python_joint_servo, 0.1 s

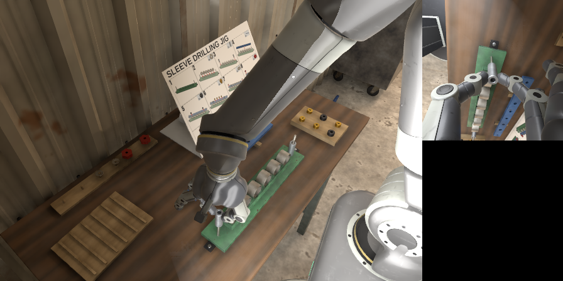R joints 12 11 20 142 -27 32 17, 392 15 126, 3 -8 -100, 100 -2 3, 13, tips 0 -19 175, 30 95 176, 0 17 177, -30 94 176. Torso joints 815. Base. Camera 217 410 816, 32 -62 -72, -88 -47 2
arm.servo_j([0.215, 0.197, 0.345, 2.480, -0.473, 0.553, 0.303])
arm.gripper.move(0.013)
arm.move_thumb(0.000, -0.019, 0.175)
arm.move_index(0.030, 0.095, 0.176)
arm.move_middle(0.000, 0.017, 0.177)
arm.move_ring(-0.030, 0.094, 0.176)
torso.move(0.815)
base.move(0.000, 0.000, 0.000)

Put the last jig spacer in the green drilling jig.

arm.servo_j([0.164, 0.270, 0.295, 2.491, -0.546, 0.462, 0.423])
arm.gripper.move(0.000)
arm.move_thumb(0.000, -0.005, 0.169)
arm.move_index(0.030, 0.094, 0.176)
arm.move_middle(0.000, -0.005, 0.167)
base.move(0.000, 0.000, 0.001)
